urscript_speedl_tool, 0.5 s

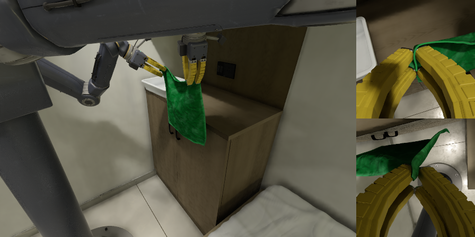R 47 173 606, 0 94 34, 26 33 -91, 0. L -75 184 801, 76 56 34, 36 7 -93, 0. Camera 1260, -1 47 88, 100 2 0

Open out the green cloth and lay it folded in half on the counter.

speedl(in_tool([0.001, -0.001, 0.002, 0.00, 0.00, 0.01]), a=5) # right
rq_move(254) # right
speedl(in_tool([0.002, -0.002, 0.001, 0.00, 0.00, 0.00]), a=5) # left
rq_move(255) # left
